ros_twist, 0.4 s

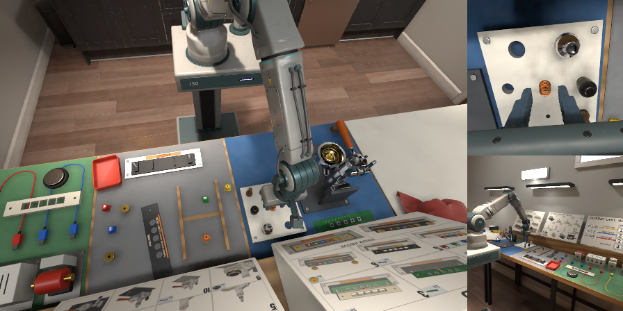R 648 126 54, 0 0 -100, 3 -100 0, 35. Base. Camera 826 -71 707, -48 14 -87, 18 98 6

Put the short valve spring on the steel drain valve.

twist: {linear: {x: -0.004, y: 0.001, z: -0.040}, angular: {x: 0.00, y: 0.00, z: 0.00}}
gripper: {position: 0.035}
cmd_vel: {linear: {x: 0.000, y: 0.000}, angular: {z: 0.000}}
